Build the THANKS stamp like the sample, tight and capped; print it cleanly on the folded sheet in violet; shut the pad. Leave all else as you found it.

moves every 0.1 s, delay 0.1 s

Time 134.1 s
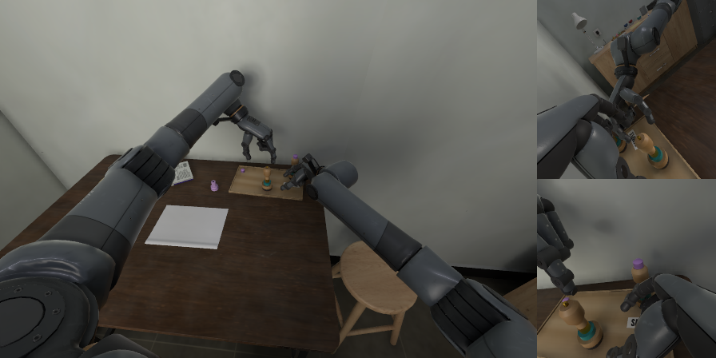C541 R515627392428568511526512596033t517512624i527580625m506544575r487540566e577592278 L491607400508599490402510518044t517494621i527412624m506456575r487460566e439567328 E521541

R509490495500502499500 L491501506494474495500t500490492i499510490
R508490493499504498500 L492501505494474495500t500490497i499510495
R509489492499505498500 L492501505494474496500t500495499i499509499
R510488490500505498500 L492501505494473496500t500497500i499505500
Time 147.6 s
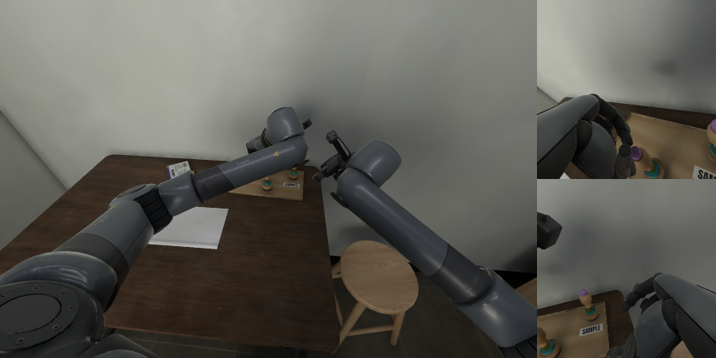C541 R538602374448579533561508578033t517512624i527580625m506544575r487540566e595593266 L496608394506599511570503429000t517460608i524449610m506456575r487460566e437584322 E521541

Lt500499498r500500497
L500501500m500500497r500500497
L500503500m500500497r500500497
L500505500r500499498
L500506500m500500498
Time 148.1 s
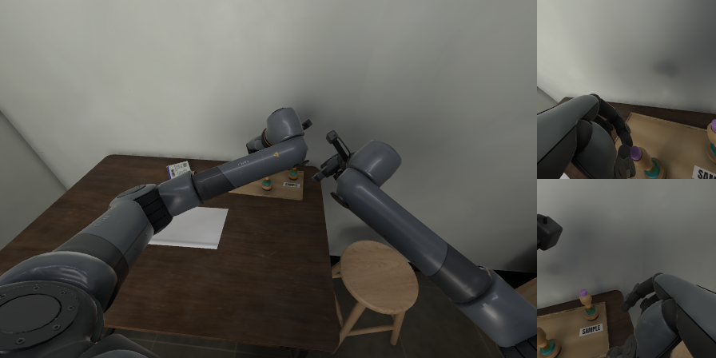C541 R538602374448579533561508578033t517512624i527580625m506544575r487540566e595593267 L496609394506599511570503429000t517461607i524450609m506456571r487460563e437585322 E521541

L500506500
L500506500
L500506500
L500506499i500502499
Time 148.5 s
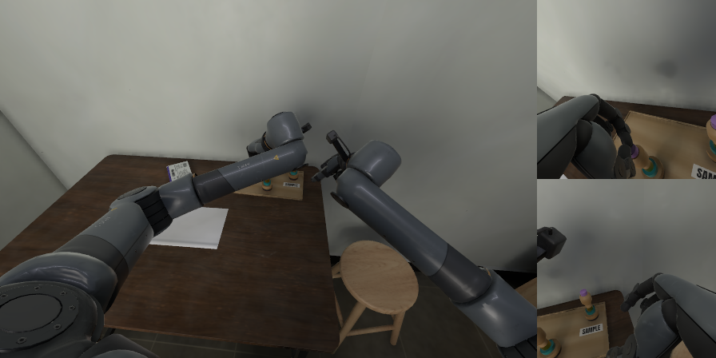C541 R538602374448579533561508578033t517512624i527580625m506544575r487540566e595593266 L496611394506599511570503429000t517461607i524450609m506456569r487459562e437586321 E521541

L500508499t501496499i500504498
L500510500t501493497i499506496m500500498r500500498
L499512500t501492497m500500497r500500497
L499515500m500500497
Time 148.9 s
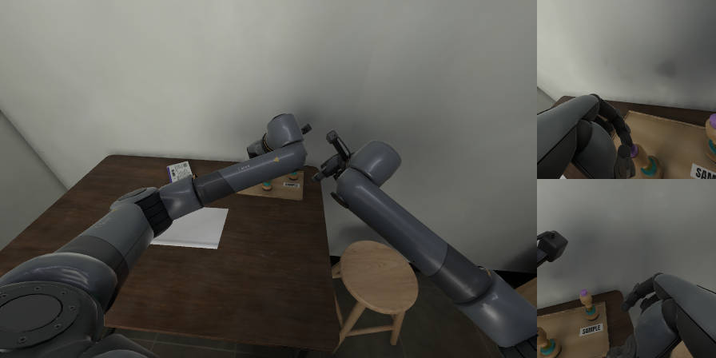C541 R538601374448579533561508578033t517512624i527580625m506544575r487540566e595594267 L496612395507599512570504429000t517461606i524450608m506456569r487459561e437586322 E521541

L499516501m500500497r500499498
L499518501r500499498
L499519501m500499498
L500503503499500500500
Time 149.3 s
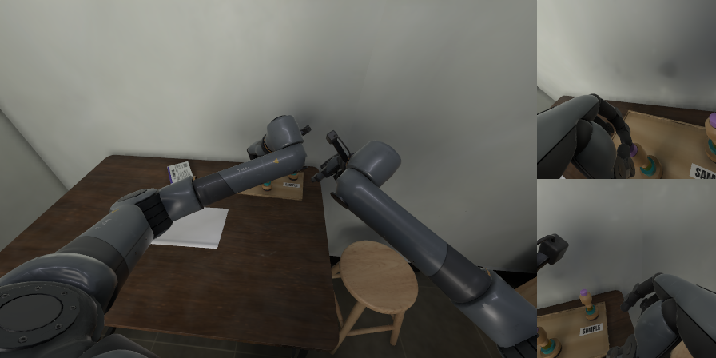C541 R538601374448579533561508579033t517512624i527580625m506544575r487540566e595594268 L496612395507599513570504429000t517461606i524450607m506456565r487458558e437587322 E521541

L499502502
Lr500499499
L499504499499500501500i499507496
hold
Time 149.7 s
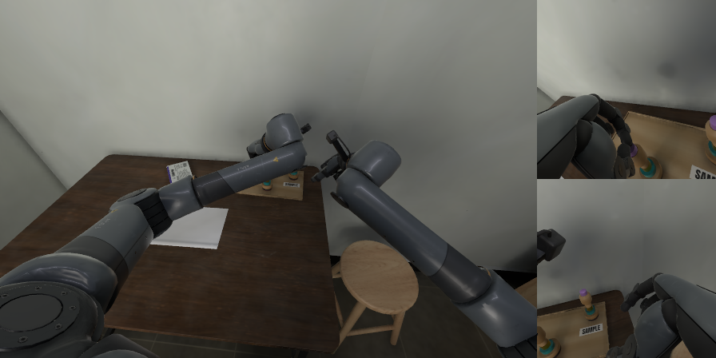C541 R538602374448579532561509578033t517512624i527580625m506544575r487540566e595593266 L496612395507599512570503429000t517460606i524450608m506455564r486457557e437586321 E521541

hold
L499494501499499501500
L499485500
L500480500
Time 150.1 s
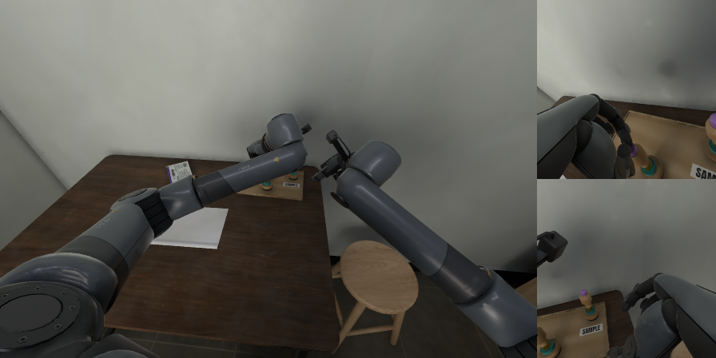C541 R538602374448579533561508578033t517512624i527580625m506544575r487540566e595593267 L496611394506599511571504429000t517460607i524450609m506455564r486457556e438586321 E521541

L500481500
L500488500
hold
hold
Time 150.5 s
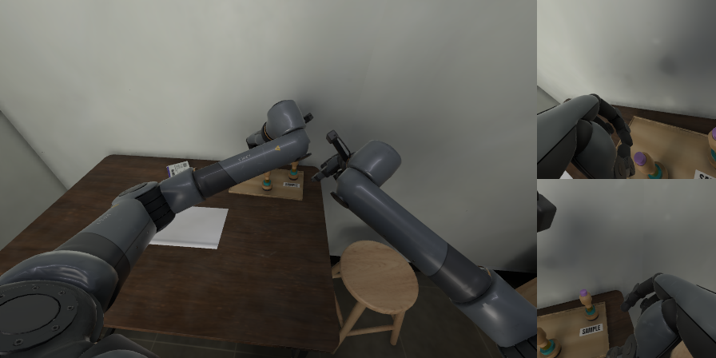C541 R538602374448579533561508578033t517512624i527580625m506544575r487540566e595593267 L496604395506599511571504430000t517460607i524450609m506455564r486457556e439584323 E521541

hold
Lt501497501i500503501
Lt500510512i501483515m500501503r500501502
Lt498532517i503459517m500502507r500501505
Lt500546513i504452511m500500507r500501505
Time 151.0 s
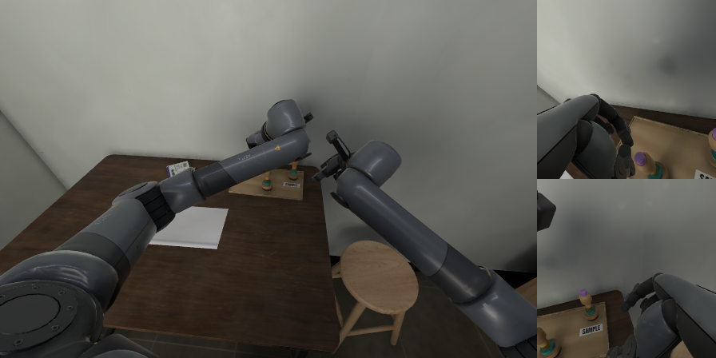C541 R538602374448579533561508578033t517512624i527580625m506544575r487540566e595593267 L496604394506599511571504430000t517461611i524447614m506455564r486457557e439584323 E521541

Lt501539504i503463500m500500506r500502508
Lt502524498m500500505
Lt501511497
hold
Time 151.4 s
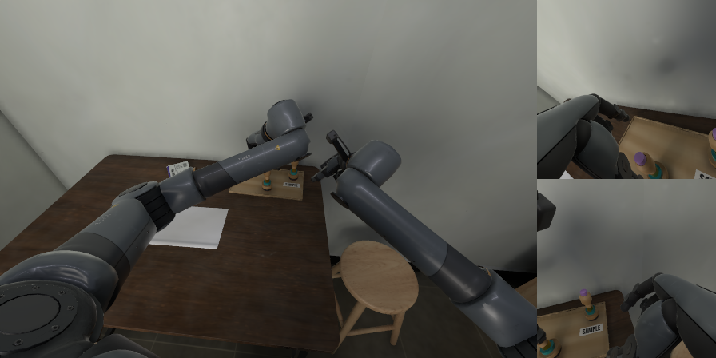C541 R538602374448579533561508578033t517512624i527580625m506544575r487540566e595593266 L496604394506599511571504430065t517508623i529396624m506456573r487460565e439584323 E521541

hold
B498500504
B496500512
B493500523
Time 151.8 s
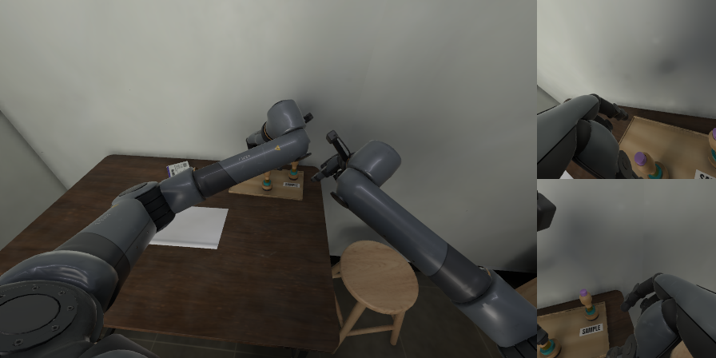C541 R538602374448579532561509578033t517512624i527580625m506544575r487540566e595593266 L496604394506599511571504430071t517513622i529395624m506456574r487460566e438584322 E521541

L498499499 B490500534
R498500500 B486499542
R498500500 L498499499 B484499549
R498499499 L498499499 B481499556
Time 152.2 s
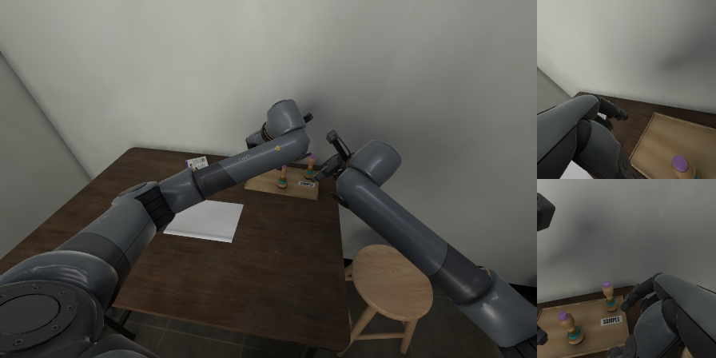C541 R537602374447579532561509578033t517512624i527580625m506544575r487540566e595593266 L496604394506599511571504430071t517513622i529395624m506456574r487460566e438584322 E521541

B479499562
B477499568
B476498573
R499500500 L499500500 B474498579
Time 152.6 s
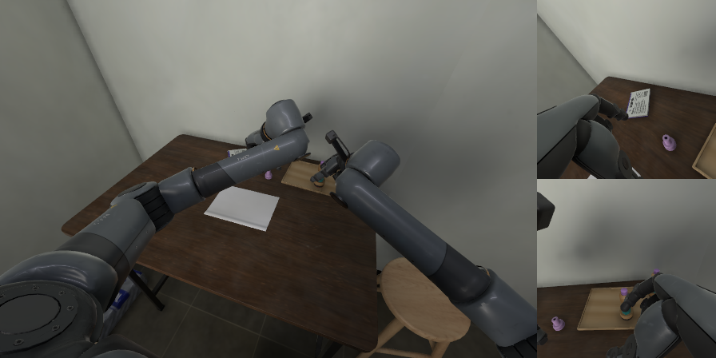C541 R537602374448579532561509578033t517512624i527580625m506544575r487540566e595593267 L496604394506599511571504430071t517513622i529395624m506456574r487460566e438584322 E521541

B473498581
B472498583
B472497585
B472497585
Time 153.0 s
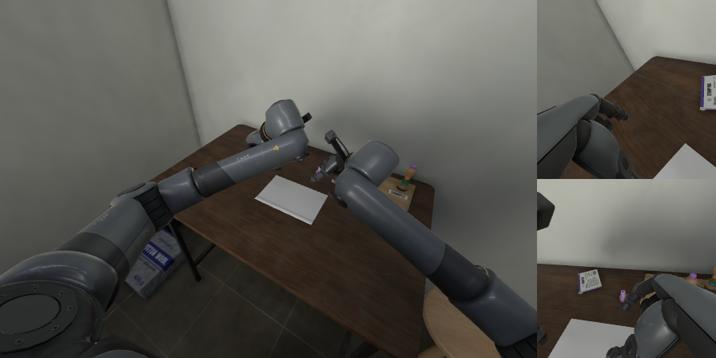C541 R537602374448579532561509578033t517512624i527580625m506544575r487540566e595593267 L495604394506599511571503430071t517513622i529395624m506456575r487460566e438584322 E521541

B472497582
B472498578
B474498575
L501499499500500500500 B475498572
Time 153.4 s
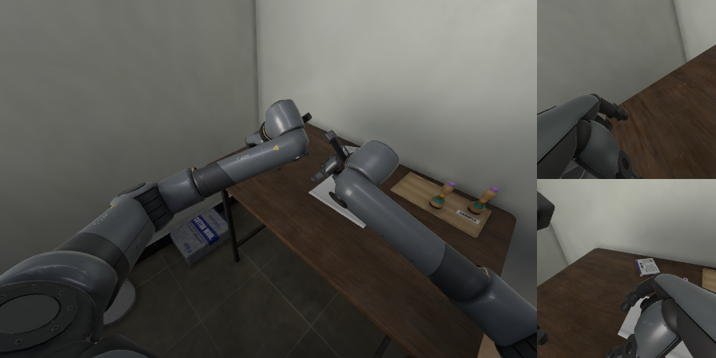C541 R537602374448579532561508578033t517512624i527580625m506544575r487540566e595593267 L495604394506599511571503430071t517513622i529395624m506456575r487460566e438584322 E521541

L501500500 B477498570
B479498563
R501500500 L501500500 B481498555
B483498548
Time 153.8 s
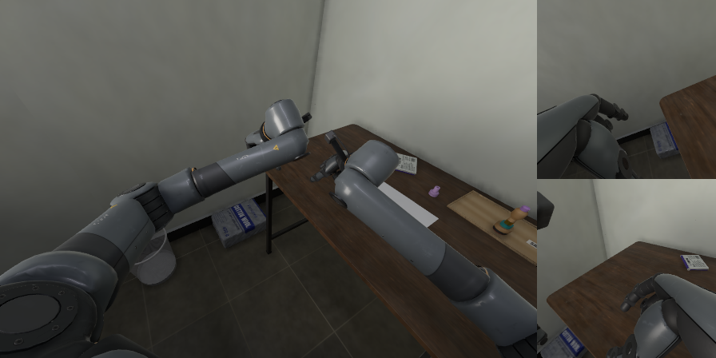C541 R537602374448579532561508578033t517512624i527580625m506544575r487540566e595594267 L496604394506599511571503430071t517513622i529395624m506456575r487460566e438584323 E521541

B486499540
L501500500 B489499532
R502500500 L502500500 B492499524
B495499517
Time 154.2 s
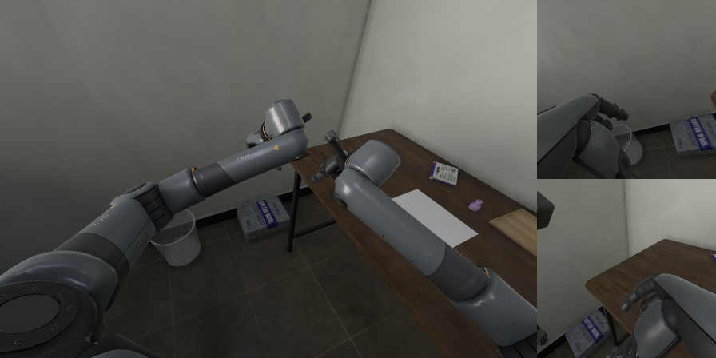C541 R537602374448579533561508578033t517512624i527580625m506544575r487540566e595594267 L496604395506599511571503430071t517513622i529395624m506456575r487460566e438584323 E521541

R502500499 L502500500
B503499504
B512499505
B522499510
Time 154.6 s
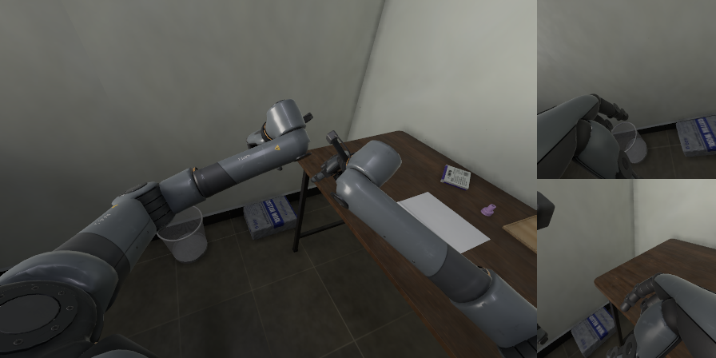C541 R538602374448579533561508578033t517512624i527580625m506544575r487540566e595594267 L496604394506599511571503430071t517513622i529395624m506456575r487460566e439584323 E521541

B531500516
B539500522
R499501502 B546501524
L499500501 B552501525
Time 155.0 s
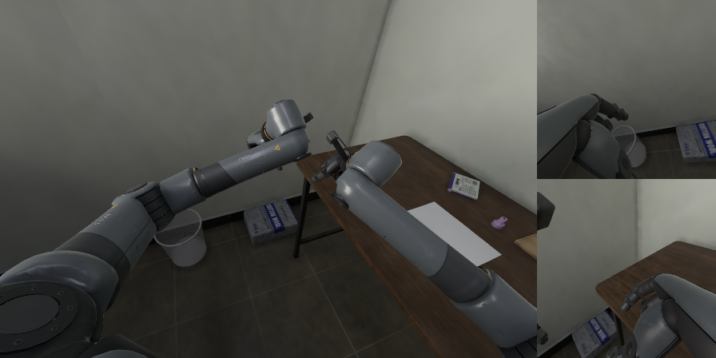C541 R538602374448579533561508578033t517512624i527580625m506544575r487540566e595594267 L496604394506599511571504430071t517513622i529395624m506456575r487460566e438584323 E521541

B559502528
R500501501 B563502528
B567502529
B568503529
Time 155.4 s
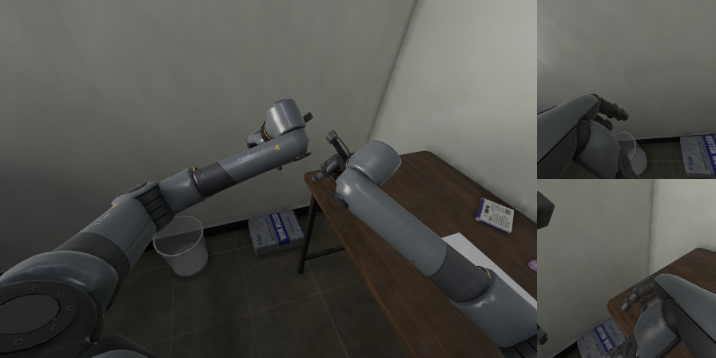C541 R537602374448579533561508578033t517512624i527580625m506544575r487540566e595594267 L496604395506599511571504430071t517513622i529395624m506456575r487460566e438584323 E521541

B568503529
B568503527
L499500499 B566503523
B562502523
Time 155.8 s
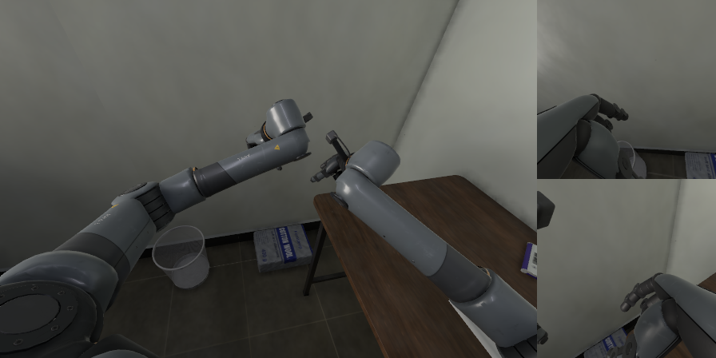C541 R537602374448579533561508578033t517512624i527580625m506544575r487540566e595594267 L496604394506599511571503430071t517513622i529395624m506456575r487460566e439584323 E521541

B558502520
B553502518
R500499499 L501499499 B545502516
B538501512
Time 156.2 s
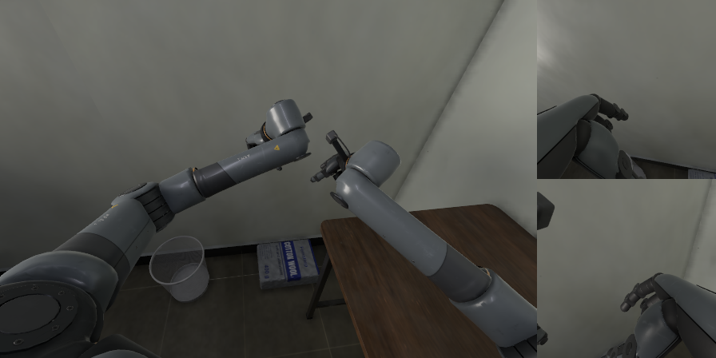C541 R537602373447579532561509578033t517512624i527580625m506544575r487540566e595594266 L496604394506599511571503430071t517513622i529395624m506456575r487460566e438584322 E521541

B530501508
B521501505
B511501503
B504501499
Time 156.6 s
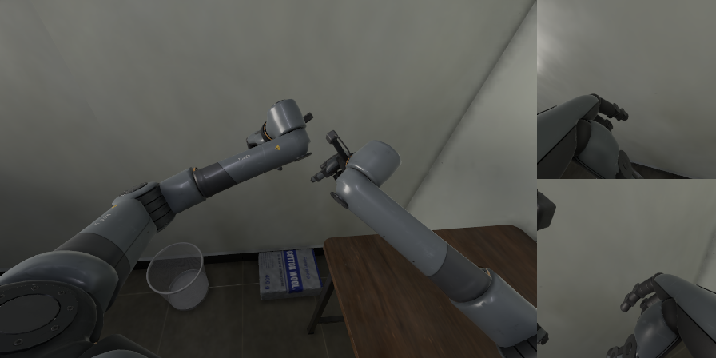C542 R537602373447579532561509578033t517512624i527580625m506544575r487540566e595593266 L496604394506599510571503430071t517513622i529395624m506456575r487460566e438584322 E521541

L499498498 B500501493
B499501485
B500501475
R502500500 L502500500 B500501466
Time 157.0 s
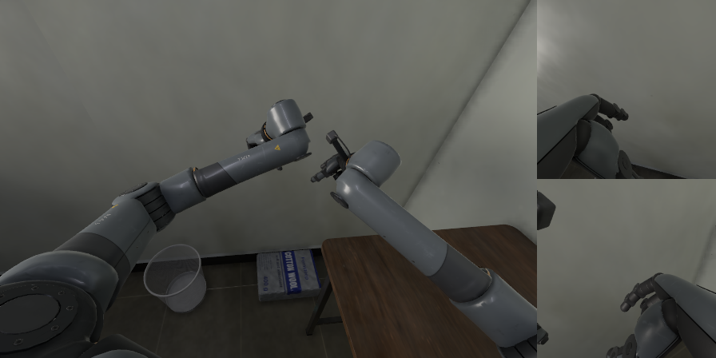C541 R538602374448579533561508578033t517512624i527580625m506544575r487540566e595594267 L496604394506599511571503430071t517513622i529395624m506456575r487460566e439584323 E521541

R502500500 B500501457
B500501450
L501499499500501500500 B500501443
R501500500 L501500500 B500501437
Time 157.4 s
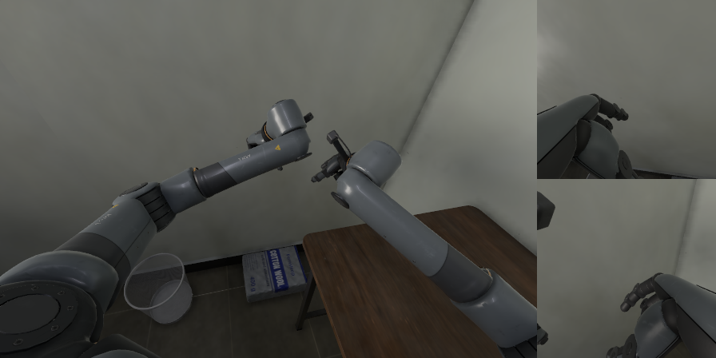C541 R538602374448579533561508578033t517512624i527580625m506544575r487540566e595594266 L496604394506599511571503430071t517513622i529395624m506456575r487460566e439584323 E521541

B500501431
B501501427
B501501422
B500501419
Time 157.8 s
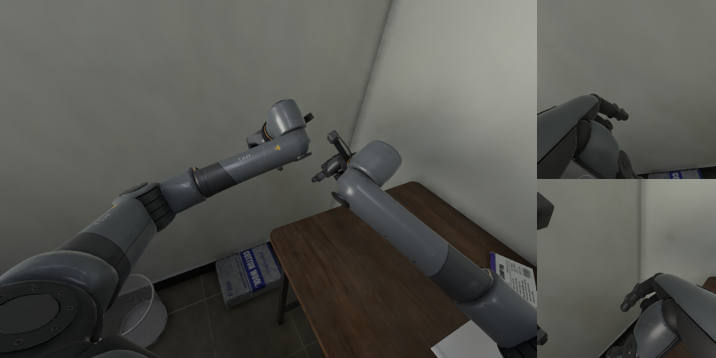C541 R538602374448579532561509578033t517512624i527580625m506544575r487540566e595594266 L497604394506599510570503429071t517513622i529395624m506456575r487460566e439584323 E521541

R500500499 L501500500 B500501417
L501499499 B501501417
B501501417
B501501416
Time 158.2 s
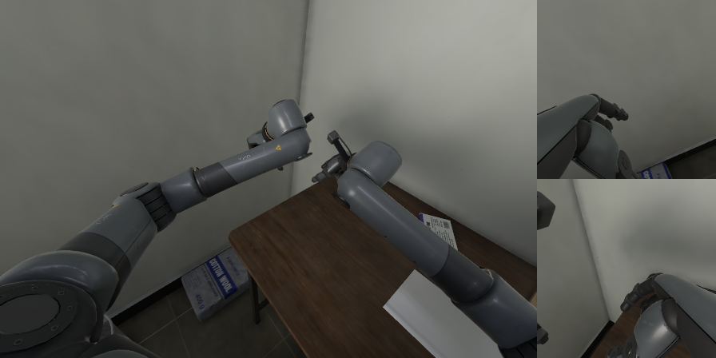C541 R538602374448579533561509578033t517512624i527580625m506544575r487540566e595594266 L497604394506599511570503429071t517513622i529395624m506456575r487460566e439584323 E521541

B501501419
B501501422
B500501426
B500501431
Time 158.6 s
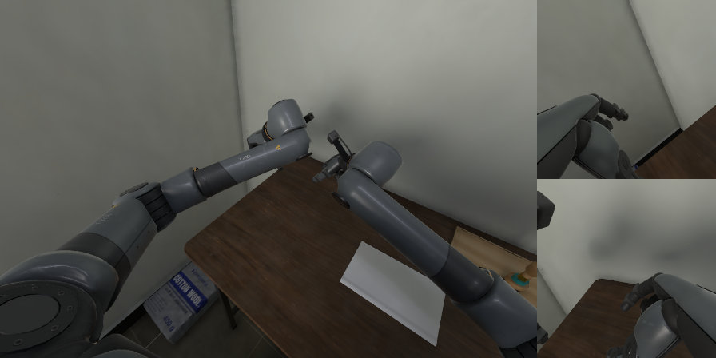C541 R538602373447579532561509578033t517512624i527580625m506544575r487540566e595594266 L497604394506599510570503429071t517513622i529395624m506456575r487460566e439584323 E521541

B501501437
L499500500 B501501444
B501501450
R499500500 L498500500 B501501457
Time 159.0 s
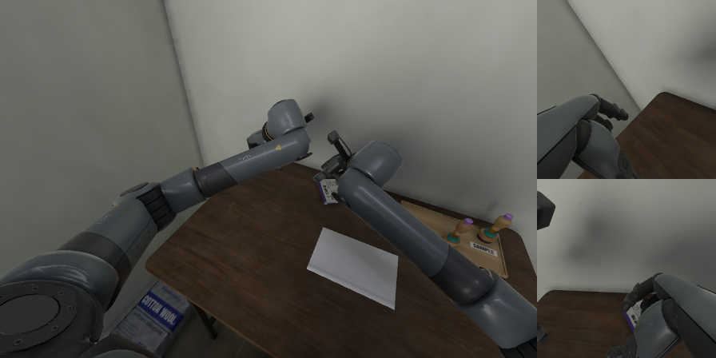C541 R538602373447579532561509579033t517512624i527580625m506544575r487540566e595594266 L497604394506599511570503429071t517513622i529395624m506456575r487460566e439584323 E521541

R499499500 B501502466
B501502475
R498500500 B501502484
R498500501 L498500500500499500500
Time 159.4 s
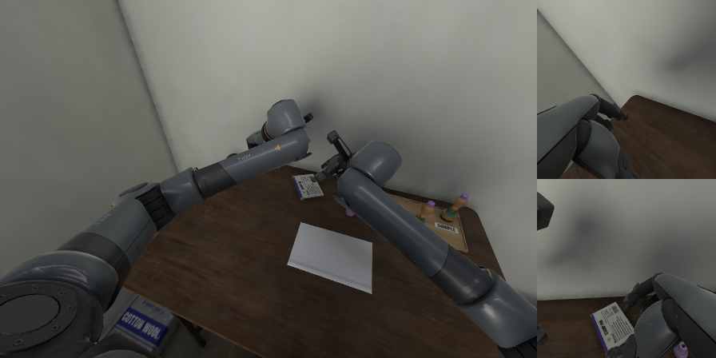C541 R538602374447579533561509578033t517512624i527580625m506544575r487540566e595594266 L496604394506599511570503429071t517513622i529395624m506456575r487460566e438584323 E521541

hold
hold
hold
R500500499
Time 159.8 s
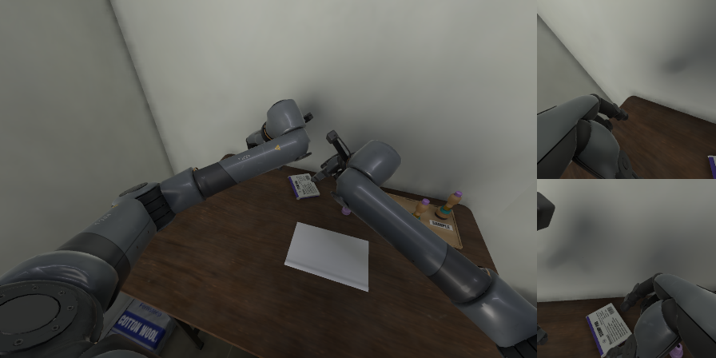C541 R538602374448579532561508579033t517512624i527580625m506544575r487540566e595594266 L496604394506599511571503430071t517513622i529395624m506456575r487460566e439584323 E521541

hold
hold
R502500498t500501500i500498500 L503501499501505502500t500498501i500501501 B500500500
R504500495t499507500i499493500 L507503498501510504500
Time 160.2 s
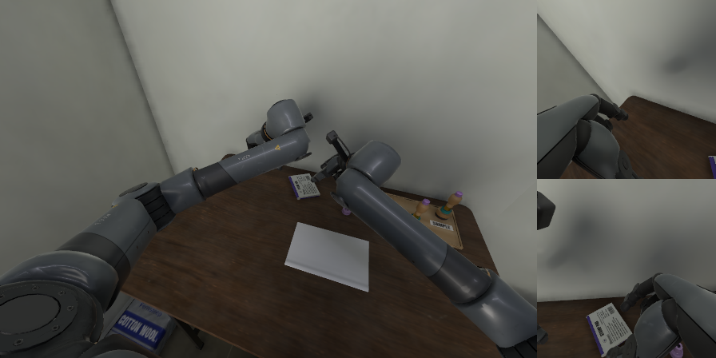C541 R538602374448579533561508578033t517512624i527580625m506544575r487540566e595594266 L496604394506599511570504429071t517513622i529395624m506456575r487460566e439584323 E521541

R506499493500501500500t500512500i499488500 L511506497502516506500
R507499492t500511500i499488500 L514507497503520507500
R509500490500501500500t500509500i499494500 L516508496503523508500
R511500489t500503500i500496500 L516509496503524509500
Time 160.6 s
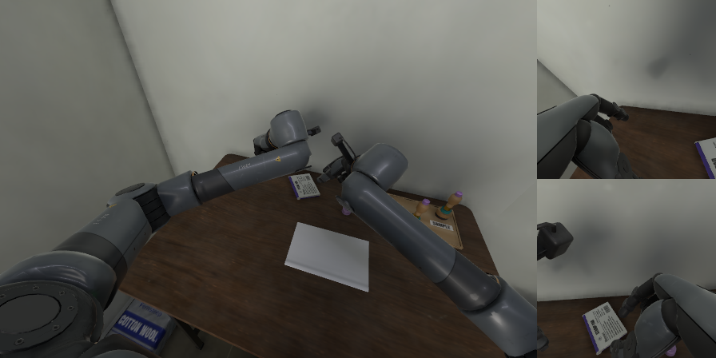C541 R540602371448579533562508578016t517523624i525568625m506544575r487540566e597594264 L501607393499599513550512414068t517511623i529396624m506456575r487460566e437584322 E521541

R512499488500501500500t500503500 L517509496503524509500
R513500486t500503499i499494499 L517508496503524509500e491494500
R513500485500501500500t500501500i500499500 L517508496503525509500
R514500485500502500500t500501500i500501500 L516508496503525508500
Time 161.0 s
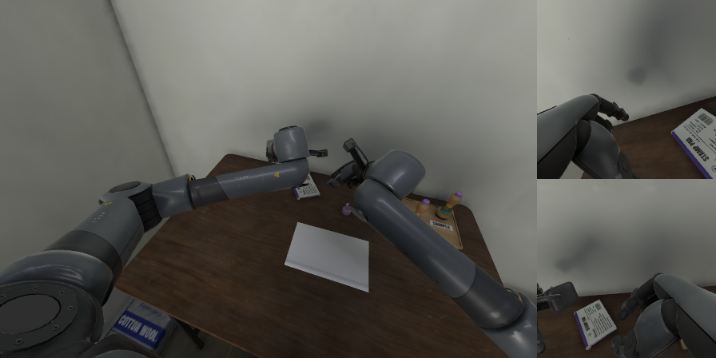C541 R546602365448579534563508577010t517527623i525563625m506544575r487540566e601596259 L508611392491598519514520403068t517511623i529396624m506456575r487460566e433582322 E521541

R515499484500502500500 L516509495503525508500
R515499484 L516509495503524508500
R515500484499501500500e512499484 L516509496503524509500
R515500484499502500500e511498484 L516509496503525509500
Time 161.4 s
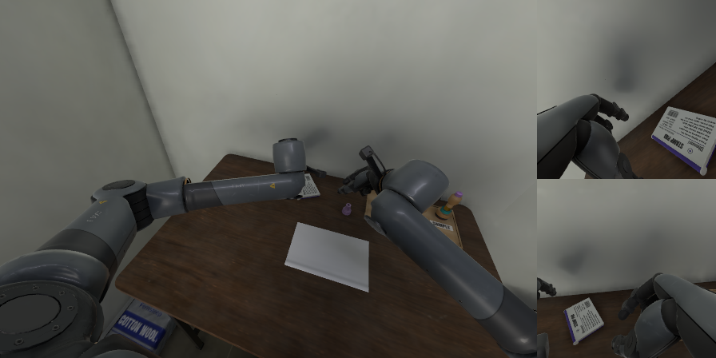C541 R552601359449578535565508576011t517528624i525565625m506544575r487540566e605597252 L515615391486595527475523406068t517511623i529396624m506456575r487460566e430581322 E521541

R515499484500502500500 L516509495503525508500
R514499485 L516508495503524508500
R513500486500501500500 L516509496503524509500e498491503
R512500487 L516509497503524509500
